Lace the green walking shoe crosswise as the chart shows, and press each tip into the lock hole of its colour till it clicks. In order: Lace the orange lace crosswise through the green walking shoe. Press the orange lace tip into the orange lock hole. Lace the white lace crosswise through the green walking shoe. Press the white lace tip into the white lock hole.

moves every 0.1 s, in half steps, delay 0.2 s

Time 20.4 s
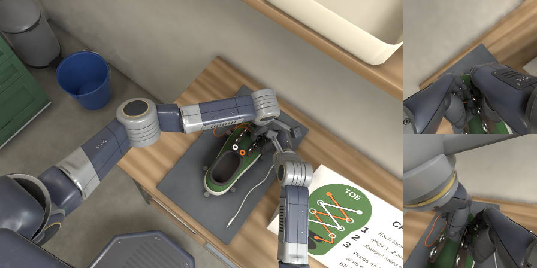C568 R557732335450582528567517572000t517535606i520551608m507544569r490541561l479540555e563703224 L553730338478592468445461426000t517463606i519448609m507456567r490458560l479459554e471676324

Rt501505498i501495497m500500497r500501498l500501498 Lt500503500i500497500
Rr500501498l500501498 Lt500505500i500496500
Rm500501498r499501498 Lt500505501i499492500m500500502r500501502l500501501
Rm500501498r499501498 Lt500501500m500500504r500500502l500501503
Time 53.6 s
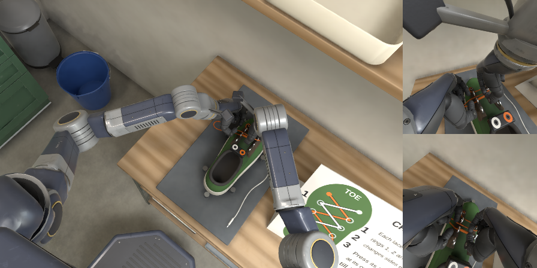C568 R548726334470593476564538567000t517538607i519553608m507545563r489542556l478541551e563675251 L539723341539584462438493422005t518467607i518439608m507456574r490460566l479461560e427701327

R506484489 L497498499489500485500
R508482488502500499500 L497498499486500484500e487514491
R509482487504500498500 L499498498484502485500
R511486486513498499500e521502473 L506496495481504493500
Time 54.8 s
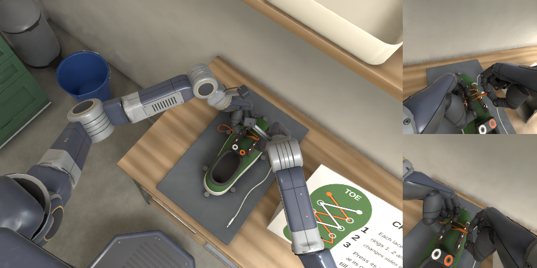C568 R554719330473596507560511579000t517538607i519553608m507545563r489542556l478541551e573681231 L545720337525570434435462435005t518467607i518439608m507456574r490460566l479461560e438693331

R506496493523496498500 L517492488500506535500
R504496494517496499500 L513492490502506528500
R502496495511498500500 L507494492501504517500
hold
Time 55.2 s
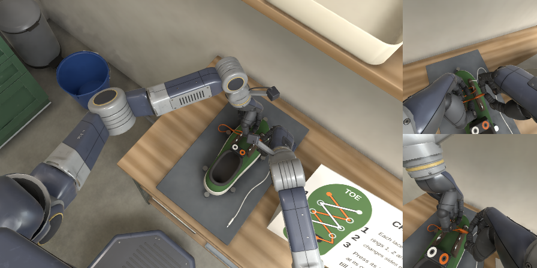C568 R556718329473593524557495582000t517538607i519553608m507545563r489542556l478541551e574689220 L548718334501574433445445438005t518467607i518439608m507456574r490460566l479461560e457678332

R497500499503500501500 L497498499501500502500
hold
hold
hold
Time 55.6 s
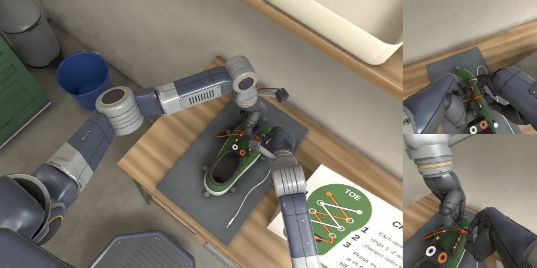C568 R556718329473593527557493582000t517538607i519553608m507545563r489542556l478541551e573690219 L548718334498574433446443438005t518467607i518439608m507456574r490460566l479461560e459676331

hold
hold
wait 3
L502500495501500502500
L505500491503498503500
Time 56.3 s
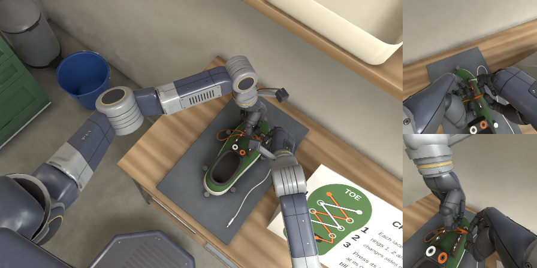C568 R556718329473593527557493582000t517538607i519553608m507545563r489542556l478541551e573690219 L549718334498574433446443438005t518467607i518439608m507456574r490460566l479461560e459676331

L508500488503498503500
L509502487503498503500t500497500i501504500
L508502488t500496500i501505500
L503500492501500502500i501505500
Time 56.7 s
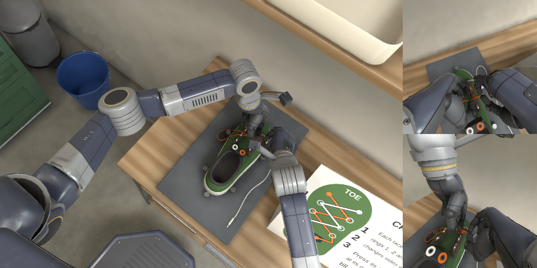C568 R556718329473593527557493582000t517538607i519553608m507545563r489542556l478541551e573690219 L550718332497575434448443437004t518467607i518439608m507456574r490460566l479461560e461676331

L500500496i500505500
Lt500499500i500505500
Lt500498500i500505500
Lt500501499i500501499
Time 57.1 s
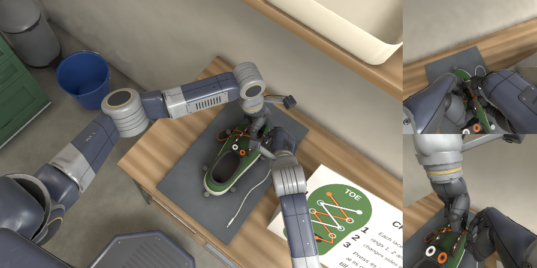C568 R556718329473593527557493582000t517538607i519553608m507545563r489542556l478541551e573690219 L551719331497576435449443436000t518463607i519445608m507456574r490460566l479461560e463676330

Lt501499498i501502498m500500498r500500498l500499498
Lm500500497r500500497l500500497
L497498499t500496498i500504498m500500497r500500497
Rt501503499i500497499 Lm500500497r500500497l500500497
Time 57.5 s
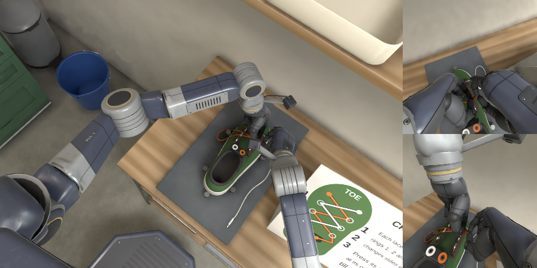C568 R556718329473593527557493582000t517538607i519553608m507545563r489542556l478541551e573690219 L551719331497576435449443436000t518464606i519447608m507456572r490460565l479461558e463676330

Rt499500500i500499500 Lm500500497r500500497
Rt500498500i500502500 Lm500500497r500500497l501499498
Rt500497500i500503500 Li501504498m500500497r500500497l501499498
Rt500495500i500505500 Lm500500497l500499498
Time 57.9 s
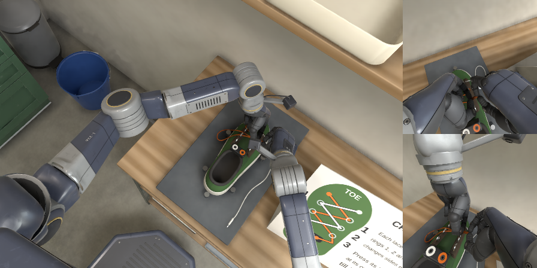C568 R556718329473593527557493582000t517538607i519553609m507545563r489542556l478541551e573690219 L551719331497576435449443436000t518464606i519447608m507456569r490460562l479461555e463676330

Rt500496500i499507500m500499505r500500503l500500503 Lm500500497r500499498
Ri499505499m500498507r500499504l500499503 Ll500499499
Rm500499508r500498507l501498506 Lm500499498r500499498l500499499
Rm500500506r500500504 Lt500495498l500499499
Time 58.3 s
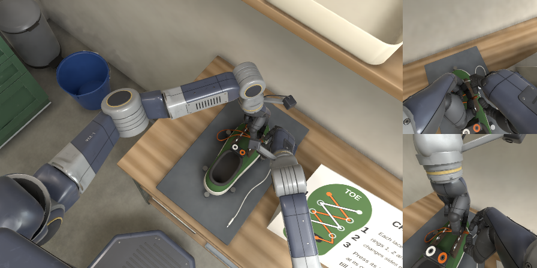C568 R556718329473593527557493582004t517533607i519560609m507544565r490542558l478541553e573690219 L551719331497576435449443436000t518463606i519448608m507456565r490459559l479459553e463676330

Rt501500500m500500504r500500504l500500503 Lr499499498
Rm500500503l500500502 Ll500500499
Rr500500502 Lm500500499r500499499
R499498498 L496498500r500499499
R502496495r500499501l501500501 L492498501
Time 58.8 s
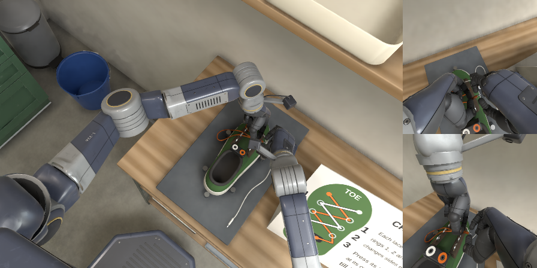C568 R556718329473593527557493582004t518533607i518561608m507543574r490541564l478540558e573690219 L551719331497576435449443436000t518463606i519447608m507455564r490458557l478458552e463676330

R503498492502502499500 L489498505501502502500
R502500486503504503500r500499501 L484498507504506505500
R496504482508508507500 L481500506509512509500
R491508480513514509500e488530468 L482502504510518513500
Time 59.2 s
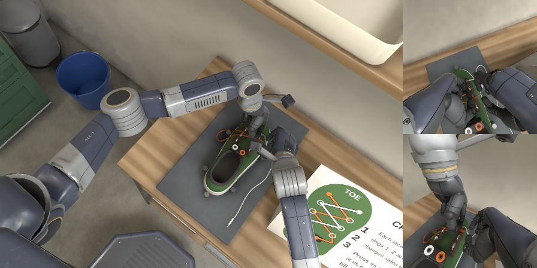C568 R557718328473592528558492581004t518533607i518561608m507543574r490540566l479539559e573691218 L550719332495576435449442436000t518463606i519447608m507455563r490457556l478458551e462675330

R484512479515516509500 L482502499512522517500
R483514477516516510500 L482504499514524516500
R482516480514514511500 L482506499514522516500
R484516485510512508500 L483508497510518513500
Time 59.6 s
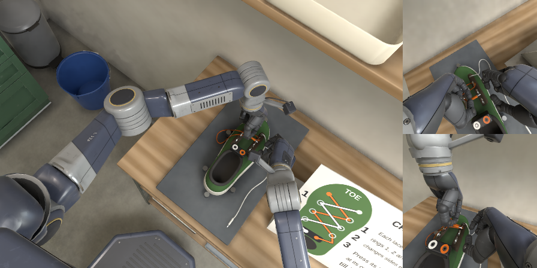C568 R554721324470586541568489573004t518533607i518561608m507543574r490540566l479539559e569700209 L545720334476580445445442439000t518463606i519447608m507455563r490457556l478458551e466671329

R487516491509508505500 L486510498509512509500e509490496
R490518498506504504500 L489512496504508505500
R494516501 L492512493
R496510502 L493510494
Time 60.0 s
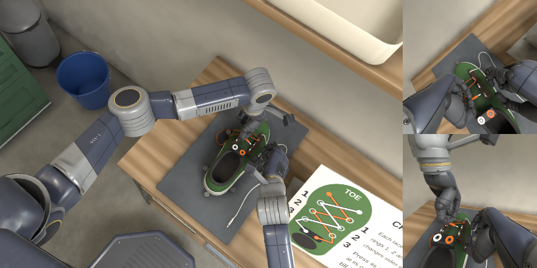C568 R552724322469582548573488568004t518533607i518561608m507543574r490540566l479539559e564707205 L542722334465581453444442441000t518463606i519447608m507455563r490457556l478458551e467670328

R496506500 L495504498
L497502497
hold
hold
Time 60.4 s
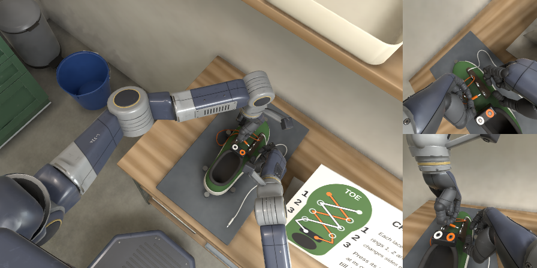C568 R551726322468581549573488567004t518533607i518561608m507543574r490540566l479539559e562709204 L541724333464581453443442442000t518463606i519447608m507455563r490457556l478458551e467671329

hold
hold
L497498499
R498498501 L496498500
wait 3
R498500501495500504500 L499500498502504504500
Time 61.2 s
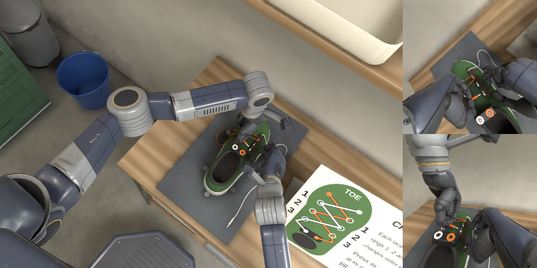C568 R552726323468581549573488568004t518533607i518561608m507543574r490540566l479539559e562709204 L541724333464581453443442442000t518463606i519447608m507455563r490457556l478458551e466671329

R496500502491498509500 L502500495505508506500
R497500503486496513500 L503500492506510508500
R496498506482494519500e530464528 L503500492503506507500
R494498507482494519500 L502500490502496504500
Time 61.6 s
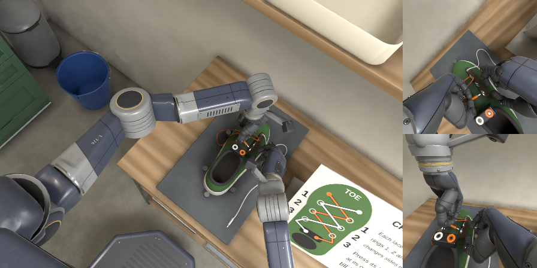C568 R551726323463582543572497569004t518533607i518561608m507543574r490540566l479539559e565706207 L542724332459580457443441443000t518463606i519447608m507455563r490457556l478458551e470670327

R494500507483496516500 L501502488501488502500
R492502506487496515500 L503502488501488502500
R494500505490496511500 L504500489
R495500502493498508500 L506500489502498499500
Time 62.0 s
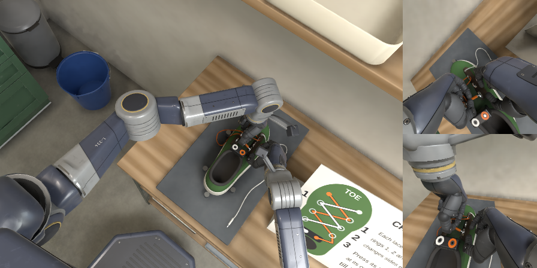C568 R550726324451581532569513571004t518533607i518561608m507543574r490540566l479539559e568701212 L543725331459580456447440440000t518463606i519447608m507455563r490457556l478458551e471670326

R495500502494498507500t500504499i500496500 L506502489
R494502501495498504500i500495500 L503502492
R496502500496498502500t500504500 L502500495i501505497
R497500499498500501500i501495500
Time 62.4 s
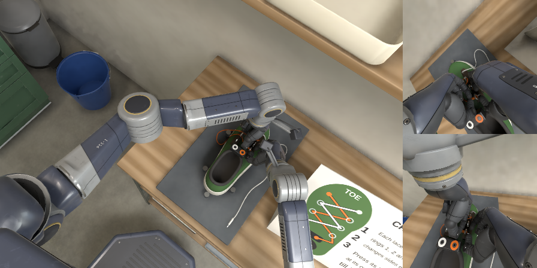C568 R549727325445580526567522571000t518536606i518558608m507543574r490540566l479539559e569698216 L544725328460580456449440439000t518463606i519447608m507455563r490457556l478458551e473670324

Ri501495500
Rt500496500i501495500
Rt500499499i500500499
Ri500500498m500500498r500501498l500500498
